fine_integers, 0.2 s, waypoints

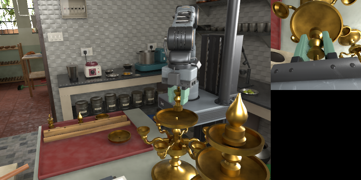R 371 404 291, 0 -1 -100, -55 83 -1, 29. Base. Camera 727 946 528, -34 -89 -31, -93 37 -3
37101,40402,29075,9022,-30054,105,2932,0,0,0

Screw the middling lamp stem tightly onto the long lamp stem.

37396,40520,28662,9028,-30075,-25,0,-4,0,1
